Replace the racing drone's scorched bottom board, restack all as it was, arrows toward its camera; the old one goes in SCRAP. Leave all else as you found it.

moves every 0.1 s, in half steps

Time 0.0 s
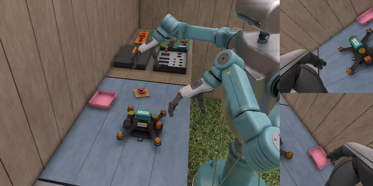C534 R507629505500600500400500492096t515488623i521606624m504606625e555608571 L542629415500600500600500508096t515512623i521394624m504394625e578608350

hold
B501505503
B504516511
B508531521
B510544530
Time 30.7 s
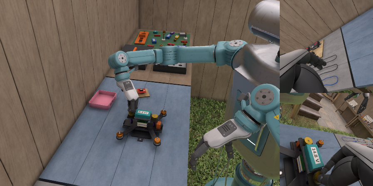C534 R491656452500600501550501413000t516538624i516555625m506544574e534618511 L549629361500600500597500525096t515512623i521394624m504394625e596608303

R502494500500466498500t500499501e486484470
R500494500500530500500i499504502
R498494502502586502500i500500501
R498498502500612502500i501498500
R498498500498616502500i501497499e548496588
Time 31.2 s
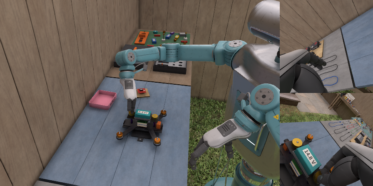C534 R490656452500600503499503400000t515537625i516557626m506544574e538618520 L549629361500600500597500525096t515512623i521394624m504394625e596608303

R498498498498612502500i500498499
R500498500498604502500
R500500500498600502500e515488524
R498500500498598500500
R498498500498600500500
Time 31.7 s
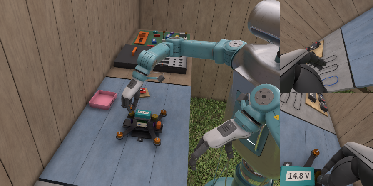C534 R490656452502600502419503442000t515537625i516556625m506544574e544615530 L549629361500600500597500525096t515512623i521394624m504394625e596608303

R498500500500608500500
R498500502500618502500e464504442
R498500502500622502500
R498498502502620502500
R500506500502582500500
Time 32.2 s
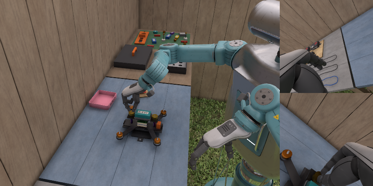C534 R490655452501600499408501540000t515537625i516556625m506544574e535617514 L549629361500600500597500525096t515512623i521394624m504394625e596608303

R502516500502532500500
R500516502502468498500
R500512500500414498500t500501499
R500514500501386496500
R502514500500378498500t499501499
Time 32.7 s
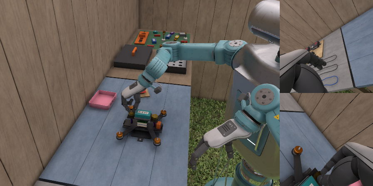C534 R490656452501600501401502487000t516537624i516555625m506544574e539618521 L549629361500600500597500525096t515512623i521394624m504394625e596608303

R504512499500382498500
R504512499500390498500
R502514500500396498500i500501501
R502512500500398498500i500502501
R502512500501396496500
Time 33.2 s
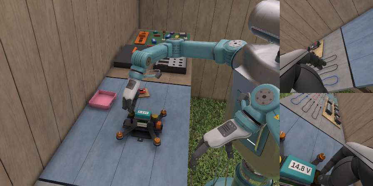C534 R490656452500600502455502411000t515538624i516555625m506544574e544617529 L549629361500600500597500525096t515512623i521394624m504394625e596608303

R502514500501392496500
R504514501500390498500e462504438
R504514503500384498500i499503501e455498419
R504512503500382498500i499504501e451488402
R502506500500416498500e466484424
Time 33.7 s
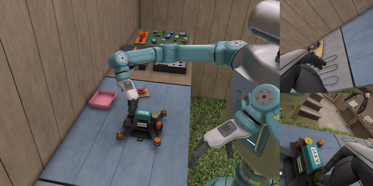C534 R491656452500600501550501413000t515538624i516554625m506544574e534616512 L549629361500600500597500525096t515512623i521394624m504394625e596608303

R502496500i499505501
R502494502500492500500
hold
Ri500499500
Ri500498499
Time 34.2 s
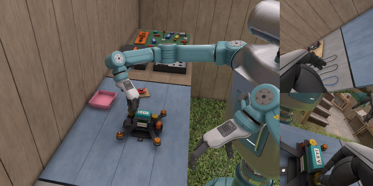C534 R491656452500600502557501418000t515538624i516557626m506544574e532614508 L549629361500600500597500525096t515512623i521394624m504394625e596608303

hold
hold
R496498499500548502500i500499500
R494498499500598502500
R498496502500616502500
R500498500498614502500e545490581
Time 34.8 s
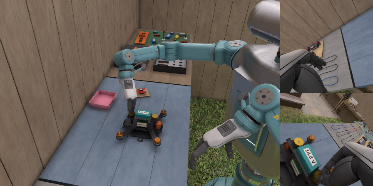C534 R490655452499600503516503401000t515538624i516556625m506544574e538616521 L549629361500600500597500525096t515512623i521394624m504394625e596608303

R498500498498606502500
R500500500496600499500
R500500500496600499500
R500500500498602500500e502524498
R498498500500606500500
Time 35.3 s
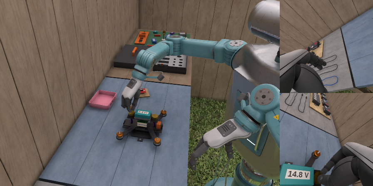C534 R490655452501600501423502436000t515538624i516556625m506544574e544615530 L549629361500600500597500525096t515512623i521394624m504394625e596608303

R498500502500614500500
R498498502500620502500
R498500502500622502500e457508419
R498502502500614502500
R500508502502572500500
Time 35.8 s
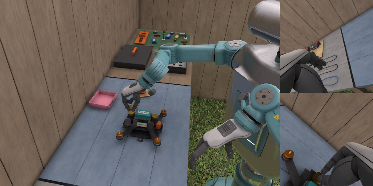C534 R490655452501600499403501526000t515538624i516556625m506544574e535619513 L549629361500600500597500525096t515512623i521394624m504394625e596608303

R502516502502520498500
R500516502502458498500
R500510500502408498500
R502510498502382498500i500502501
R504510499501378496500
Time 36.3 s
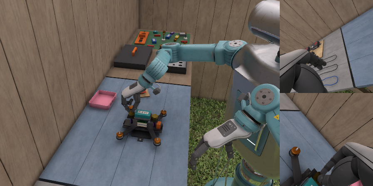C534 R490656452500600500400500493000t515538624i516555625m506544574e539619522 L549629361500600500597500525096t515512623i521394624m504394625e596608303

R504510499501384496500t500499501
R502508500500392498500
R502508500500396500500
R500508500500398500500t499496501
R500508502500396500500i500499499
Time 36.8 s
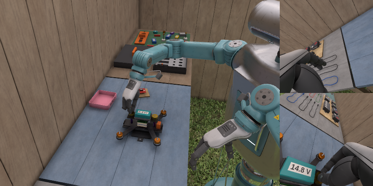C534 R490656452500600502450502413000t516540624i516557626m506544574e543618529 L549629361500600500597500525096t515512623i521394624m504394625e596608303

R500508502500394498500t498495501
R500508502500390498500t497494501
R500508502500384500500
R500506502498386500500t496493502e455486405
R500498502498426498500i500498500
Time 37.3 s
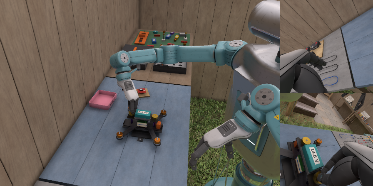C534 R491656452499600501546502411000t517540624i516557625m506544574e534617511 L549629361500600500597500525096t515512623i521394624m504394625e596608303

R498490502500478500500t495493502
R498492502500542500500t497495501i500499500
R498494500500592502500t500501500
R500498500500612500500t502503499i500501500
R500498500498612500500t502504499i500501500e545494581
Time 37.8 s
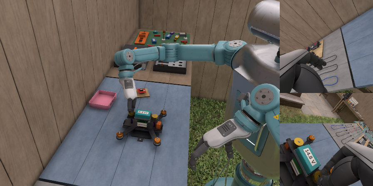C534 R490655452499600503505503400000t513535625i516555625m506544574e538618521 L549629361500600500597500525096t515512623i521394624m504394625e596608303

R500500500498608500500
R500498500498604502500
R500500498498604502500e516514516
R498500500498606500500e503532494
R498500502498612500500
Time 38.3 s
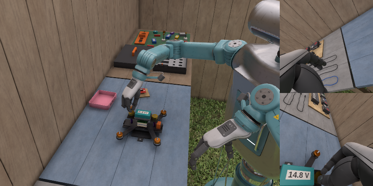C534 R490655452501600502421502439000t515537625i516556625m506544574e544619529 L549629361500600500597500525096t515512623i521394624m504394625e596608303

R496500501498618502500
R498502502500606502500
R498510500500562502500
R498516500502508500500
R500514500502446498500
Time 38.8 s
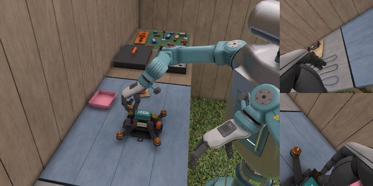C534 R490656452500600500400500500000t514537625i516556625m506544574e539623520 L549629361500600500597500525096t515512623i521394624m504394625e596608303

R502510500502402498500
R502510502500388498500
R502510502500390498500i500499500
R500510502500392500500i500498500
R500510502500394500500
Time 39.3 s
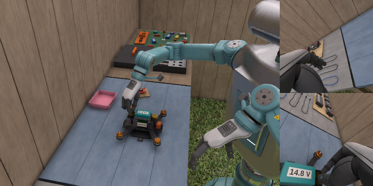C534 R490656452501600502440502420000t516539624i516557626m506544574e544620529 L549629361500600500597500525096t515512623i521394624m504394625e596608303

R500510502500390500500
R500510502500386500500t497498500i500497499
R500510502500382500500t497497501
R498510502500378498500
R498504500498404498500t497497501e460478413
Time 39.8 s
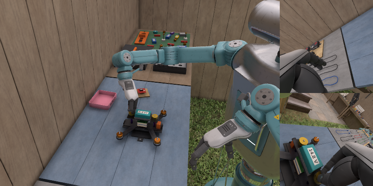C534 R491656452499600502538502407000t516539624i516557626m506544574e535620512 L550629361500600500597500525096t515512623i521394624m504394625e596608303

R500494500498450500500
R500492502500512502500i500497499
R498492500500572500500t499499500i500498499
R498496500500606500500t501501500i500501500
R498498500498616500500
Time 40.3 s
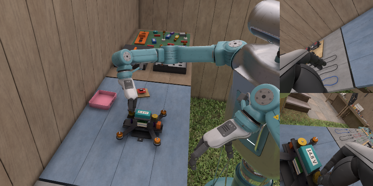C534 R490655452500600503515503401000t514536625i516554625m506544574e537620518 L549629361500600500597500525096t515512623i521394624m504394625e596608303

R498500500498614502500e544494575
R498500500498610502500
R500498500498606500500
R500500500496606499500
R498500500498606502500
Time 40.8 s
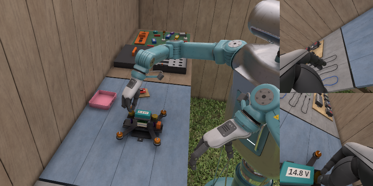C534 R490655452501600502425502434000t514538625i516555625m506544574e544619529 L549629361500600500597500525096t515512623i521394624m504394625e596608303

R498500502500612502500
R498498502500616500500
R498506500498582502500
R498516500500532502500
R500516502502468498500
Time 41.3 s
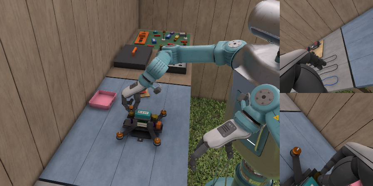C534 R490656452500600499400500503000t515537625i516555625m506544574e539622520 L549629361500600500597500525096t515512623i521394624m504394625e596608303

R500512500502414498500
R500512500500390498500
R502512502500390498500e523484540
R502510502500394498500t499499499i500501500
R500510502500396500500
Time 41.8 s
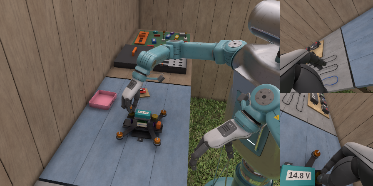C534 R490656452501600501433502425000t516538624i516556625m506544574e544618530 L549629361500600500597500525096t515512623i521394624m504394625e596608303

R500510502500396500500i500501501
R502510502502390498500
R504510501502384498500t500500501
R502510500500380498500
R504508501498386498500e453480404
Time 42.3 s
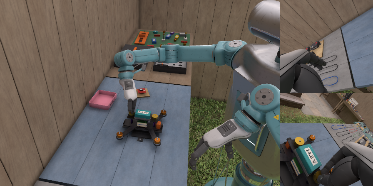C534 R490656452499600502527502404000t516538624i516558626m506544574e536619516 L549629361500600500597500525096t515512623i521394624m504394625e596608303

R502500500498426498500i500498499
R500492500500470500500
hold
R500494500
hold
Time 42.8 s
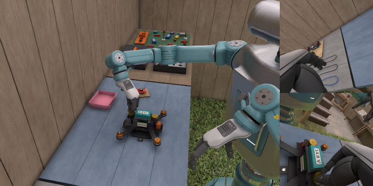C534 R491655452499600502557502418000t515538625i516555625m506544574e532616507 L549629361500600500597500525096t515512623i521394624m504394625e596608303

hold
hold
hold
R498492500498536500500t500495500i499506500
R498484500496570497500t500489500i499511500
R500486502496586497500t500485500i499515500
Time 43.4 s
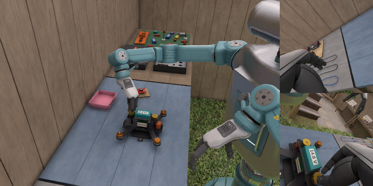C534 R490653452500600501535501406003t515534625i516560625m506544574e535617514 L549629361500600500597500525096t515512623i521394624m504394625e596608303

R500494500498588500500e538498574
R498498500498588500500
R500500500498586500500
R500502500498586500500
R500502500498582500500
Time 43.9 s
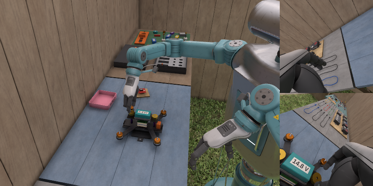C534 R490653452500600500457500409020t515522625i515571625m506544574e543616529 L549629361500600500597500525096t515512623i521394624m504394625e596608303

R500508498498552500500
R500518498
R500522500
R500522502
R500520502
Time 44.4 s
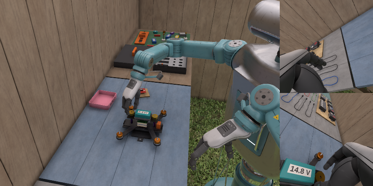C534 R490657452500600500438500421020t515522625i515571625m506544574e545617531 L549629361500600500597500525096t515512623i521394624m504394625e596608303

R500516500
R500510500
hold
hold
R500500500500502500500
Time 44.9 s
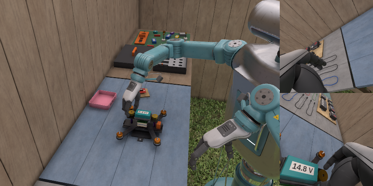C534 R490659452500600500438500421020t515522625i515571625m506544574e545618531 L549629361500600500597500525096t515512623i521394624m504394625e596608303

hold
hold
Rt500505500i500497500
Rt500507500i500495500
Ri500495500
Rt500506500i500495500
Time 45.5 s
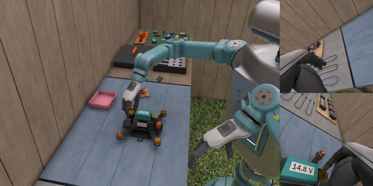C534 R490659452500600500438500422013t515527625i515567625m506544574e545618531 L549629361500600500597500525096t515512623i521394624m504394625e596608303

Rt500501500i500495500
Ri500495500
Rt500505499i500497499
Rt501510498i501494498m500500499
R500500500t501514496i502491497m500500497
hold
R500500500500494500500i501490497m500500497
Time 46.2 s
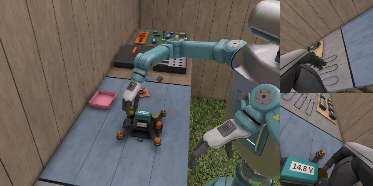C534 R490659452500600500438500422009t516530624i516565625m506544571e545618531 L549629361500600500597500525096t515512623i521394624m504394625e596608303

R500500500500470500500m500500497
R498500500502444500500t500511497m500500497
R498498500502428500500m500500497
R500498500500422500500
R500498500500428500500m500500497e473500462
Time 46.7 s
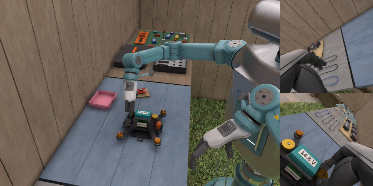C534 R490659452500600500488500401009t515530624i515565625m507544567e542619526 L549629361500600500597500525096t515512623i521394624m504394625e596608303

R500498500500440500500
R500496500500456500500
R500496500500470500500m500500497
R500496500500484500500
hold
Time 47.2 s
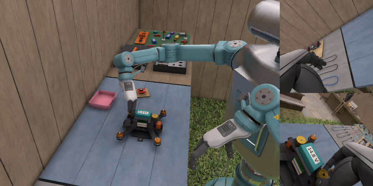C534 R490658452500600500518500402009t515530624i515565625m507544563e537618519 L549629361500600500597500525096t515512623i521394624m504394625e596608303

hold
hold
R500490500
R500476500
R500468500
R498470500502502500500
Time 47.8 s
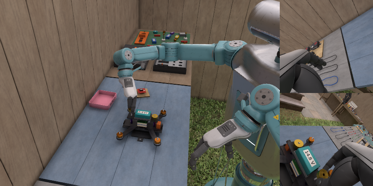C534 R490653452500600500518500402009t515530624i515565625m507544563e537617519 L549629361500600500597500525096t515512623i521394624m504394625e596608303

R493480503502508500500
R487492508500516500500
R480504513498526500500
R475516517500532500500
R471524516500536500500e512500518
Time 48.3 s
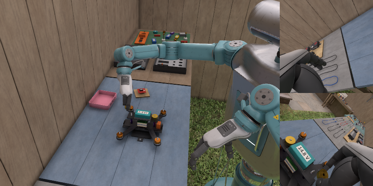C534 R486654455500600500498500400009t515530624i515565625m507544563e538616521 L549629361500600500597500525096t515512623i521394624m504394625e596608303

R469530518500536502500
R469532520500536502500
R471538518500538500500
R471542518500538500500
R471544518500536502500
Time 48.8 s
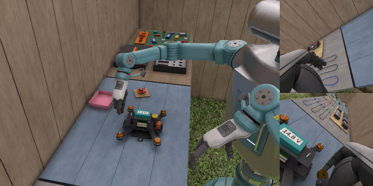C534 R478663460500600500464500407009t515530624i515565625m507544563e541618525 L549629361500600500597500525096t515512623i521394624m504394625e596608303

R471552518500536502500
R473558516500534500500
R480564513500524500500
R489564507500514502500
R495550503
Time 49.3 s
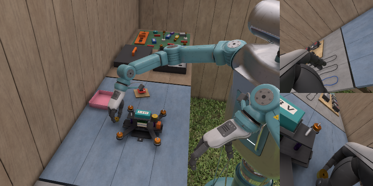C534 R472679463500600500444500417009t515530624i515565625m507544563e542624525 L549629361500600500597500525096t515512623i521394624m504394625e596608303

R500530500
R500514500
hold
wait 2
Rt500505499i501494499
Rt501500500i500499500
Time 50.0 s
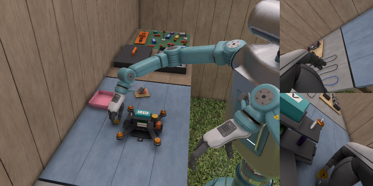C534 R472682463499600500444500417010t515530624i515565625m507544563e543626524 L549629361500600500597500525096t515512623i521394624m504394625e596608303

Rt500499500i500501500
Rt500499500i500502500
Rt500498500i500502500
Rt500497500i500503500
Rt500494500i500504500m500499504
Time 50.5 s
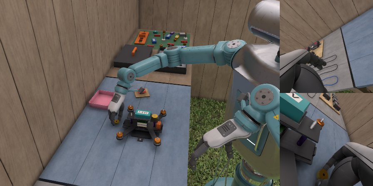C534 R472682463499600500444500417014t515527625i515568626m507544563e543626524 L549629361500600500597500525096t515512623i521394624m504394625e596608303

Rm500499507
Rt500497500m500499507
Rm500500506
Rm500500502
Rm500500502
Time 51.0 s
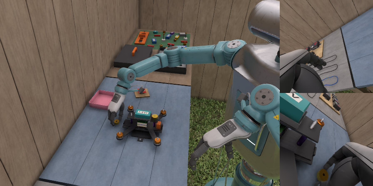C534 R472682463499600500444500417020t515522625i515571626m507543571e543626524 L549629361500600500597500525096t515512623i521394624m504394625e596608303

R500492500m499500502
R500480500
R500466500m500501502e497478508
R502458500500502498500
R508446497500506498500
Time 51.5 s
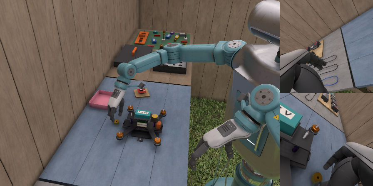C534 R473674463500600500443500418020t515522625i515572626m507543574e542622525 L549629361500600500597500525096t515512623i521394624m504394625e596608303

R521428491500514500500
R536420485500524500500
R551424479500532500500
R560438476500536500500
R562452477500540500500
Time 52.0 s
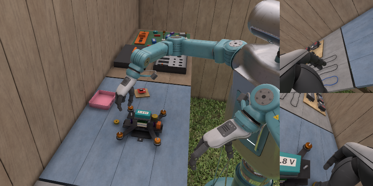C534 R485655458499600501424500435020t515522625i515572626m507544574e545615532 L549629361500600500597500525096t515512623i521394624m504394625e596608303

R562464477500540498500
R562472475498540498500
R562478475498540498500
R562482475500540498500
R562488475500540500500
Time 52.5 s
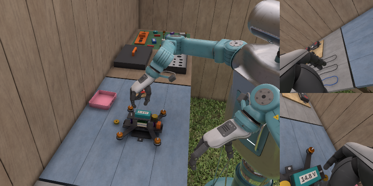C534 R501649452500600501406500466020t515522625i515572626m507544574e544613531 L549629361500600500597500525096t515512623i521394624m504394625e596608303

R562496475500540500500e475496466
R558502476500538498500
R551510479500534498500
R541514484500526498500
R523516491500516500500
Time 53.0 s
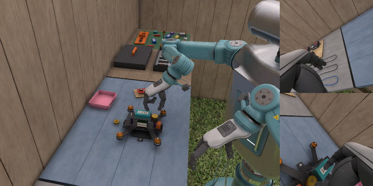C534 R515651447500600500400500495020t515522625i515572626m507544574e538614521 L549629361500600500597500525096t515512623i521394624m504394625e596608303

R511512495
R504510499
hold
hold
hold
R500502500t500506500i500494500
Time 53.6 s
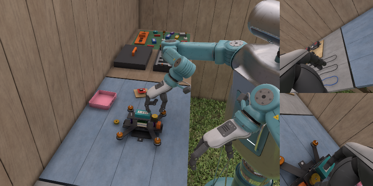C534 R515652447500600500400500497020t515522625i515572626m507544574e537615520 L549629361500600500597500525096t515512623i521394624m504394625e596608303

R500502500500502498500
R500504500i500494500
Rt500505500i500493500
R498504500t500505500i500494500
R498502500498500498500i501493500
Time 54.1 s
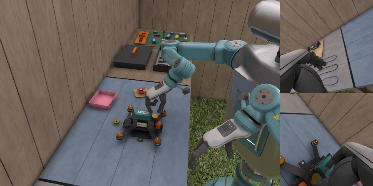C534 R515653446501600501400501497006t515531625i515561626m507544574e537615520 L549629361500600500597500525096t515512623i521394624m504394625e596608303

R500502500t500505500i501494500
R500504500t500505500
R500512500t500505500
R500516500t500503499i500496499
R500512500t500502500i500499500
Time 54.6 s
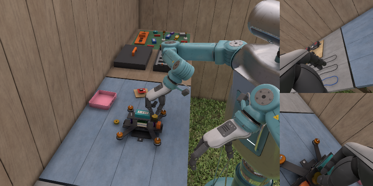C534 R515656446502600500400502498000t515537624i516555626m507544574e538617520 L549629361500600500597500525096t515512623i521394624m504394625e596608303

hold
Ri500501500
hold
R500502500
R500510500
R500516500500490502500
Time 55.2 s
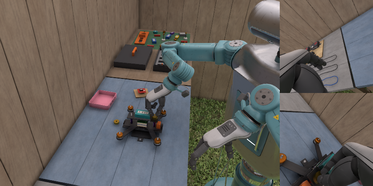C534 R515657446501600500400501497000t515537625i516555625m507544574e538617520 L549629361500600500597500525096t515512623i521394624m504394625e596608303

R500512500500450500500
R502512500502406498500e544484573
R502512500502390498500i500501500e550482576
R502512500500390498500e540478556
R502512502500394498500e527480536
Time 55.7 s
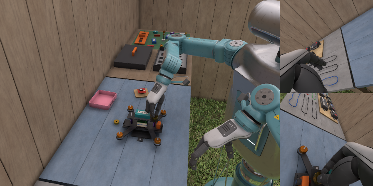C534 R516657446501600502435502424000t516538625i516556625m507544574e547613534 L549629361500600500597500525096t515512623i521394624m504394625e596608303

R502512502500400500500
R502512502500402500500t498500500
R502512502500400498500i500501501
R500512502500398498500
R500512502500390500500t497499500
